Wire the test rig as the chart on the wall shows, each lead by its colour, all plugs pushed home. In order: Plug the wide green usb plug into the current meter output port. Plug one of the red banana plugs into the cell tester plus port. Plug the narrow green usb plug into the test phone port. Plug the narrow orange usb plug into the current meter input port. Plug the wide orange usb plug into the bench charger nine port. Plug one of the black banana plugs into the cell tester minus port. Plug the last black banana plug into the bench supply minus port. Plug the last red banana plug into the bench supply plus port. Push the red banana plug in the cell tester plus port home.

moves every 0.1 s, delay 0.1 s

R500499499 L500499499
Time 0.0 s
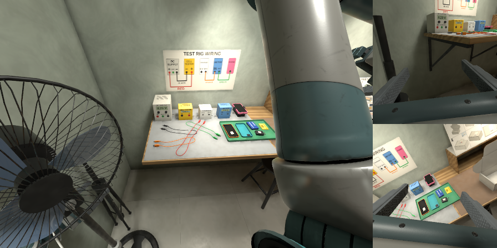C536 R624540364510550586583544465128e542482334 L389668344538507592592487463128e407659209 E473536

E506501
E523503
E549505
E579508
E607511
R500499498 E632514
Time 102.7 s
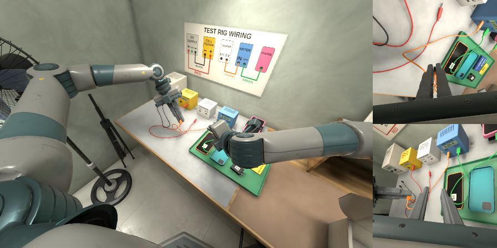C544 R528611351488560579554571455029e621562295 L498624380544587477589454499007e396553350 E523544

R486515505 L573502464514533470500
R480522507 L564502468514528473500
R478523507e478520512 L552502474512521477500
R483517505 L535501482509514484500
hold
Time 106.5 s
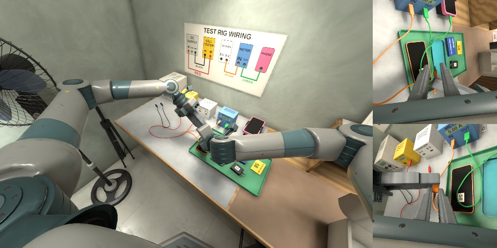C544 R519626362488560579554571455015e611572300 L526625366564570468555429455025e405567354 E523544

L476478513
L463473522501500502500
R500498505499501497500 L452475531502500504500
R500495517495501491500 L445480538503500507500e482481492
R500493533490502483500 L440486543504500510500
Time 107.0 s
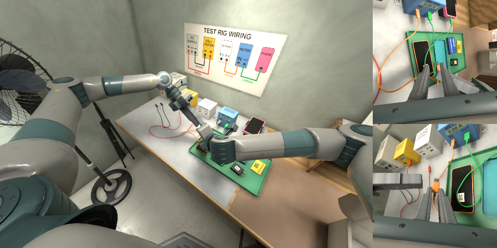C544 R519626363489560579555570454015e609571302 L514618373563571469556431454025e397563351 E523544

R499492548484502476500e448450529 L438490545505499512500
R499497556480501473500e436450531 L438491546505499512500
R499504558477501472500 L441492544505499512500
R500513555477500473500 L444492542505500511500
R500521548478500476500 L449492538505500511500
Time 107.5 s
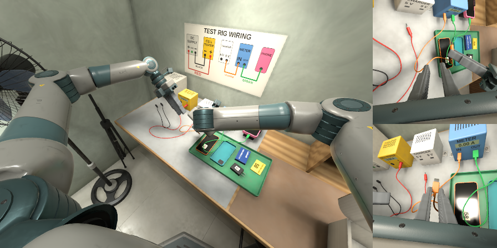C544 R520626382512576563571538441015e587555312 L492615391553581474565442451025e394556349 E523544

R501527542479499478500 L453493535505499510500
R503529536482499483500 L459494530504499509500
R506528532487499487500 L465494525504499507500
R510525529492499492500 L475495518503500506500
R514523527
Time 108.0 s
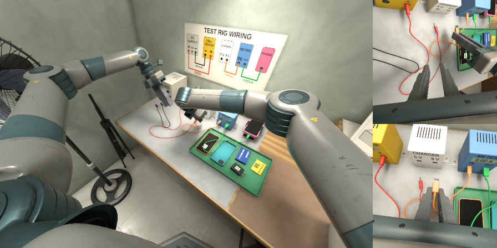C544 R520636398532585543577503436015e561559316 L475612403544588479571452449025e394553349 E523544

R514516520
R511510512
hold
hold
hold
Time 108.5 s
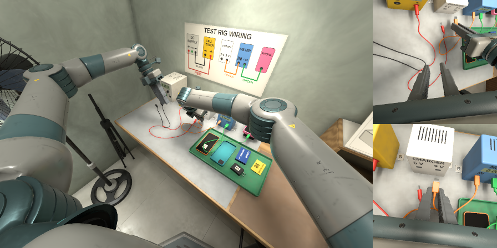C544 R524641405534585541577500437015e558563316 L473612405541589480573455448025e395553349 E523544

hold
R505500503
R509500508
R511499511
R512499512
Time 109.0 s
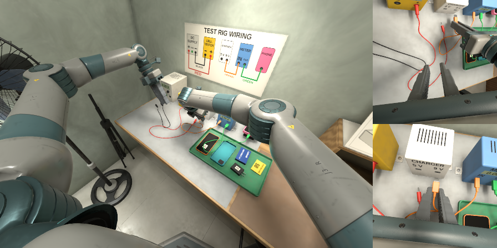C544 R526642407534585541577500437015e557564316 L473612405541589480573455448025e395553349 E523544

R511498511501501500500
R510499509
R509498508
R510499509
hold
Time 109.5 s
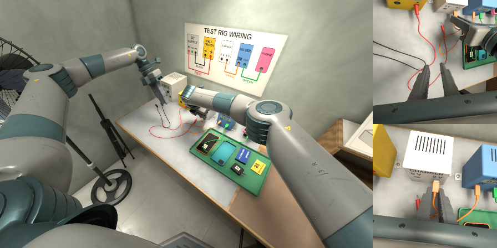C544 R528641410534585541577500436015e556565316 L473612405541589480573455448025e395553349 E523544

R508499507
L501500500
hold
R503499501
R502499499
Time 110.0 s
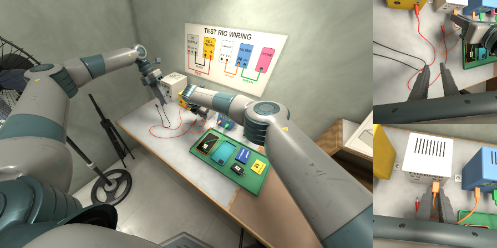C544 R529641411534585540577500436015e555565316 L473612406541589480573455448025e395553350 E523544

R501499498
R500499497
hold
R500499497
hold
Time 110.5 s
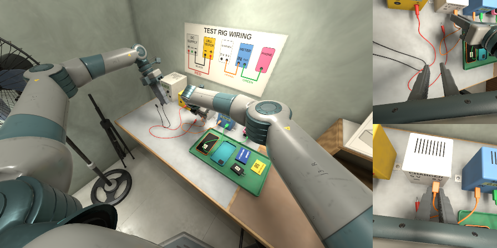C544 R529641411534584541577500436015e555565315 L473612405541589480573455448025e395553349 E523544

hold
hold
R501499498500500500512
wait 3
R500497498 L500499500500499500500
R496489492 L498503508502494504500
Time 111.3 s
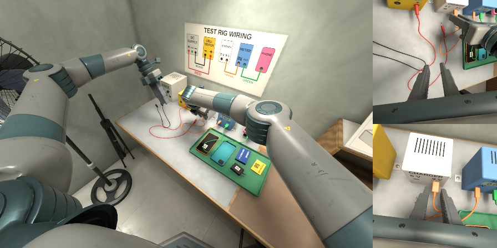C544 R529642411535584541577500436027e556565315 L472612405541589480573455448025e395553349 E523544

R492478485500500501505 L495507517503488509500
R491465474 L492513529506480515500
R496456464499499501500 L490518537509473519500
R509452456499497501500 L489521544512468521500e521489510
R522453451498495501500 L487524547514465521500
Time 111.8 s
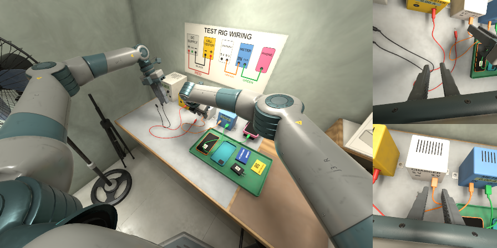C544 R527634405534584542577501436032e561559316 L471616412533594490585466459025e397551350 E523544

R533455448498493501500 L486525549516463520500
R537457447497493501500e569462483 L485525549518463518500
R538459448497493501500e565465480 L485526548521463517500
R536462451497493501500e559468478 L485526547523463515500
R531467458498494501500 L486526545524464513500
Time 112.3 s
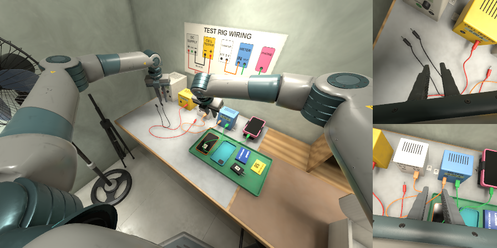C544 R536617387529585543582501443032e586543311 L465626431506598518600494500025e405548354 E523544

R525474466498495500500 L487525542525466511500
R517483477 L489521536523472508500
L491518529520478506500
L494511519514485504500
hold
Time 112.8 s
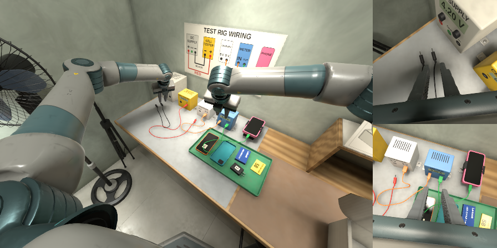C544 R545608375526586543586500448032e600536305 L459636448478587543590501543025e418553359 E523544

hold
hold
hold
hold
L498506504
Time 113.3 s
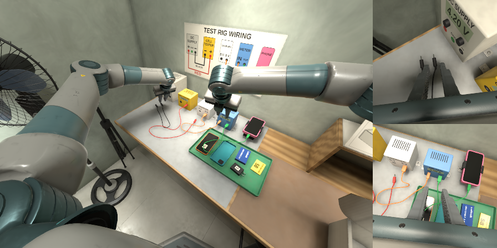C544 R545608375526586543585500448032e601535305 L459637449475585546588500548025e419554359 E523544

L495513508501498500500
L492519512
L492520512501497500500
L494519510
L495517507
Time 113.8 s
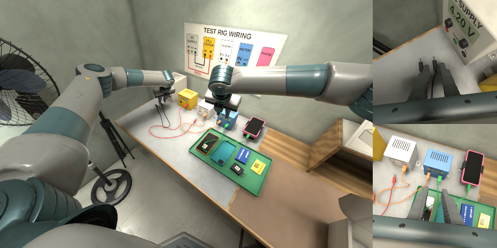C544 R545608375526586543585500448032e601535305 L457642453474585546587500549025e422557360 E523544

L496515504
L498513503
L499509501
hold
hold
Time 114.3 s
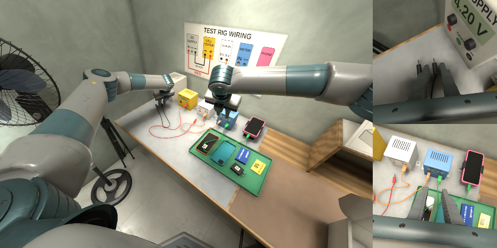C544 R545608375526586543585500448032e601535305 L456648455473585546587500550025e424562360 E523544

L501499499500500500475
hold
hold
hold
L500498498
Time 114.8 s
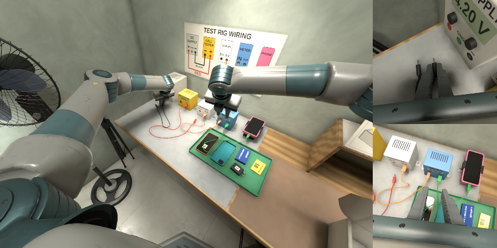C544 R545608375526586543585500448032e601535305 L456649455473585546587500550011e425562360 E523544

hold
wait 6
L501486498
L502474497500501500500
L506461494499505500500
L510457488497511500500
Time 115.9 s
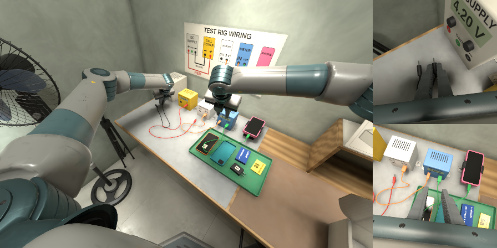C544 R545608375526586543585500448032e601535305 L456644455474585546587500549011e423559360 E523544

L517460484495523499500
L521467479493534499500e468480490
L526476476494543498500e465484489
L529483474495547498500
L531491472497549498500
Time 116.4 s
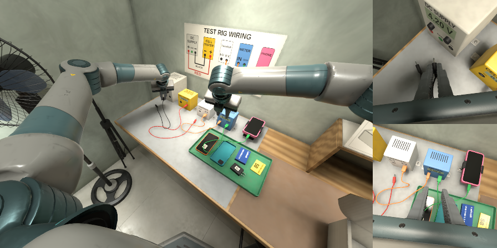C544 R545608375526586543585500448032e601536305 L464632448494588547600501510011e410551356 E523544

L533497471500550498500
L532504472503549497500
L531509473505547497500
L530512479506539497500
L529514487506530497500
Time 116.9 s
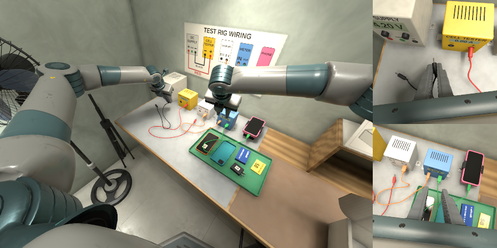C544 R545607375526586543585500448032e601535305 L474633439522587544589500455011e400553352 E523544

L527515497504519498500
L524514505
L517511507
L510505505
hold
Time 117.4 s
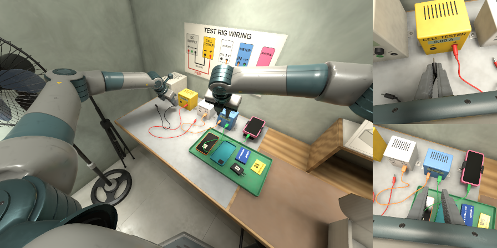C544 R545608375526586543585500448032e601535305 L483639439533585541577500436011e402558353 E523544

hold
hold
hold
L505500504500501500500
L510500509500501499500
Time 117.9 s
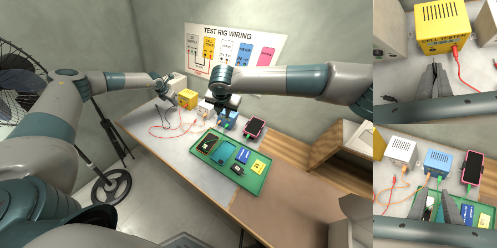C544 R545607375526586543585500448032e601535305 L484639440533585541577500436011e403558353 E523544

L513500513
L513499514e522503509
L512499512
L510499511
L510497510
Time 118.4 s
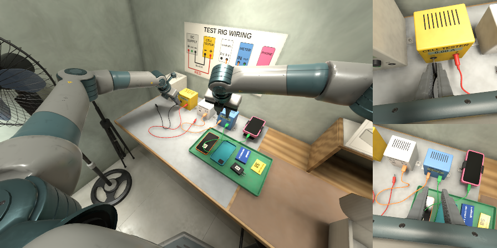C544 R545607375526586543585500448032e601535305 L488639444534585540577499436011e408558356 E523544

L511498511
L509498509
hold
hold
L504498503
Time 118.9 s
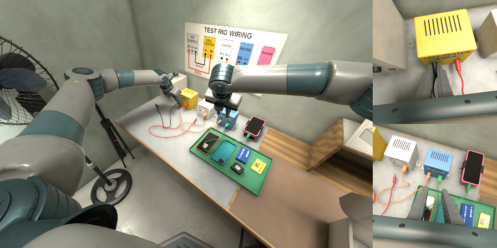C544 R545606375526586543585500448032e601535305 L490638447534585539577499436011e413559358 E523544

L502498501
L501498499
L500498498
L500498497
L500498497
hold
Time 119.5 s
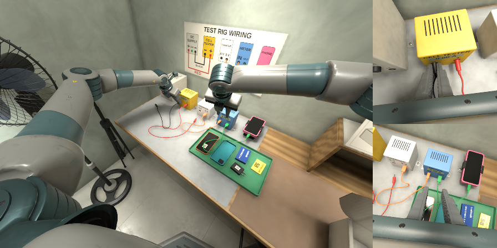C544 R545607375526586543585500448032e601535305 L489638446534585541577500436011e412559357 E523544

hold
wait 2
L501498498
L501498499500500500513
hold
hold
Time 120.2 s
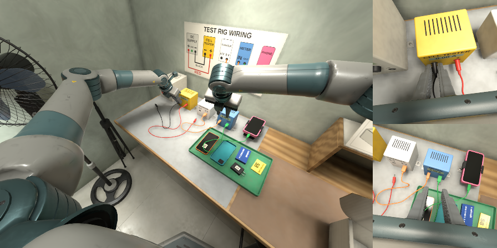C544 R545607375526586543585500448032e601535304 L489638446534585541577500436024e411559357 E523544

hold
L500497498
L496490493
L490481487
L480471482499496501500
L471466481498491501500
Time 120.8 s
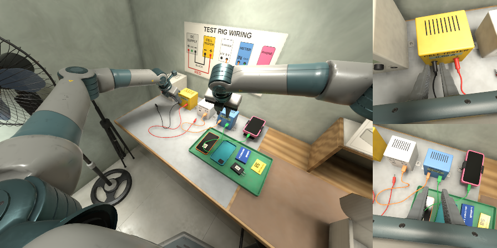C544 R545607375526586543585500448032e601535304 L487634444534585541577500436024e407556355 E523544

L463470487495479502500
L457478493493467502500
L455490499493458503500
L453499503494453503500e510488504
L453507505497451503500
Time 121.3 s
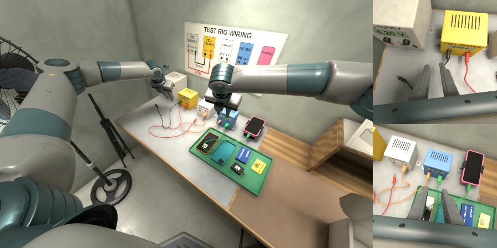C544 R545607375526586543585500448032e601535305 L472627442515589544596498471024e402550353 E523544

L454512505499450503500
L456515504502451503500
L459517504504453503500
L465516503506459503500
L472514502506467502500
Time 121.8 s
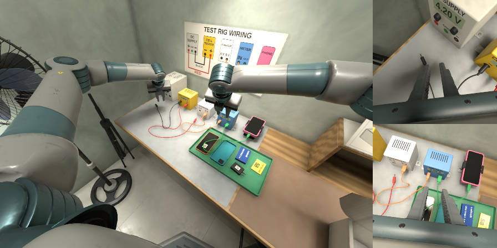C544 R545607375526586543585500448032e601535305 L455633444484588545595501532024e408550355 E523544

L482508500505478502500
L490504499
hold
hold
hold
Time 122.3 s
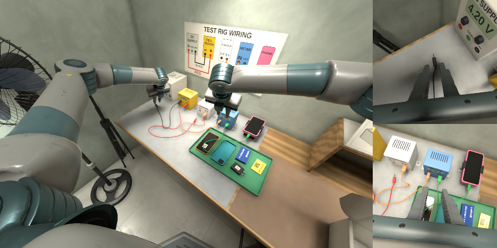C544 R545607375526586543585500448032e601535305 L450636445474586544587501550024e410552356 E523544

hold
L498506504e508502503
L495513508501499500500
L492519512
L492521512501499499500
L493519510
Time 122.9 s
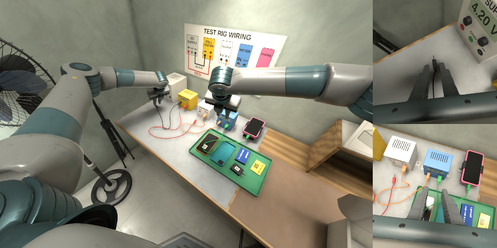C544 R545609375526586543585500448032e601536305 L449642447474586544586500551024e412555357 E523544

L495517507
L497515504
L498514503
hold
hold
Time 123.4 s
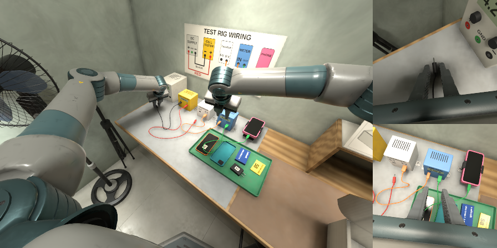C544 R545609375526586543585500448032e601536305 L447649450474586544586500551024e414560358 E523544

L500501499
L500499498500499500476
L500499498
hold
hold
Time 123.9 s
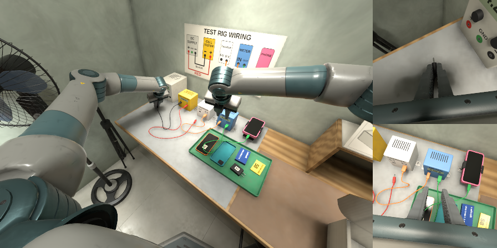C544 R545609375526586543585500448032e601536305 L447650450474586544586500552011e415560358 E523544

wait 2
L500485499
L501473499500502500500
L504464499498510500500
L508464498495521500500
L511473498493534499500
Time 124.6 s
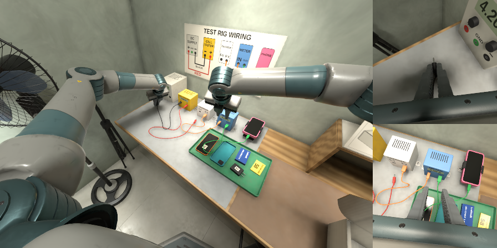C544 R545609375526586543585500448032e601536305 L447643450476586545588500548011e412556357 E523544

L512481499493544498500
Re499503501 L515489498495551498500e472498488
R500499499 L516493499498554498500
L516495499501554497500
L516496500504553497500
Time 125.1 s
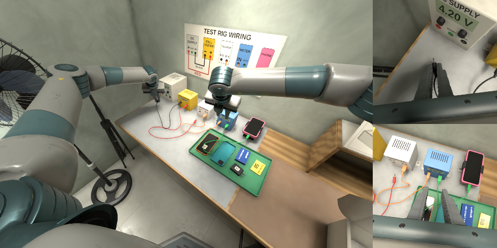C544 R545609375526586543585500448032e601536305 L452638450500590544600501498011e403555353 E523544

L516498501506548497500
L516499503508542497500
L518503509507530498500
L520507514
L518507513502508499500
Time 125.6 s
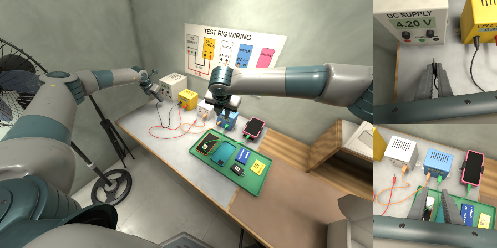C544 R545608375526586543585500448032e601536305 L458638452529587540581500442011e398560351 E523544

hold
L506501503
hold
hold
hold
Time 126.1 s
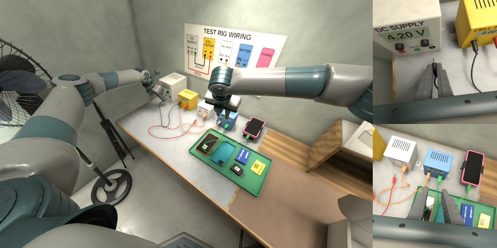C544 R545608375526586543585500448032e601536305 L462640455533586539577500436011e403563353 E523544

hold
hold
hold
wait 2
L504498504
L509498510
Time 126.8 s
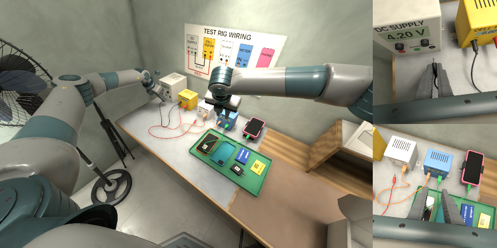C544 R545608375526586543585500448032e601536305 L462640455533586539577500436011e404563353 E523544

L513498514
L514499514501501501500
L512498513
L510498510
L509498509
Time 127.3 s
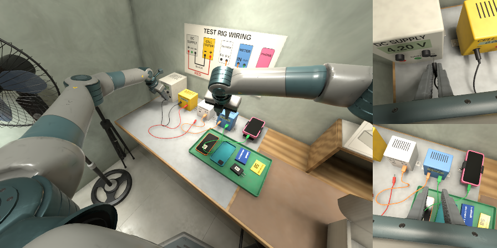C544 R545609375526586543585500448032e601536305 L466640461533586539576500436011e412565356 E523544

L509498508
L509498509
L509498510501499500500
L508498508
hold
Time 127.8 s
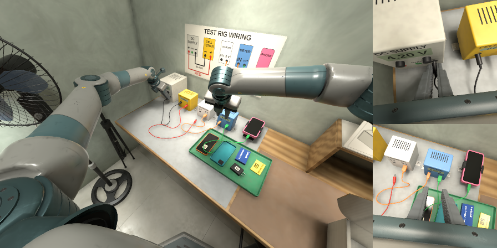C544 R545608375526586543585500448032e601536306 L469640464532587538576500435011e418566359 E523544

hold
L503498503
L502498501
L500498500
L499498498
L499498497
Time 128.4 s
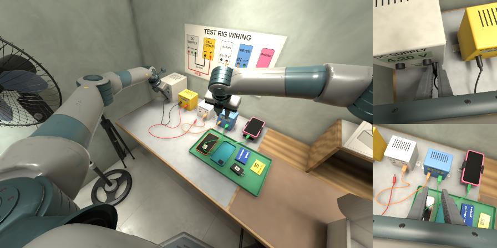C544 R545608376526586543585500448032e601536305 L469640464532587539577500436011e419566359 E523544

hold
hold
hold
hold
hold
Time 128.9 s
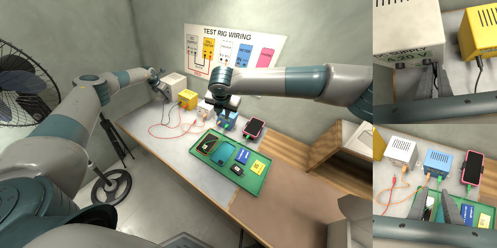C544 R545609375526586543585500448032e601536305 L469640463532586540577501436011e416565358 E523544

hold
L499498497
L498498497
hold
hold
hold
L499498498500500500512
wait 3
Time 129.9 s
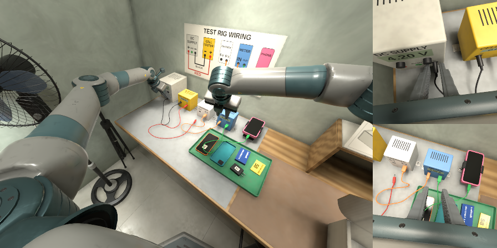C544 R545608375526586543585500448032e601536305 L468640463533586540577500436023e415565358 E523544

R502499498 L501497497
R510499492 L497489493
R519499483 L492478486
R532499472 L493467474500499500503
R542499464 L499461463e461471485
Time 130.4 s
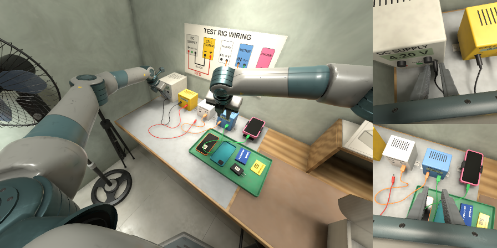C544 R548609373526586543585500448032e606536302 L467637461533586540577501436023e410562356 E523544

R549499459 L514464454502497499500
R550499459 L529471449503495498500
R544499463e543498469 L541480446503493498500
R536499470e533497474 L547486446504492497500
R523499480 L549493446504492497500
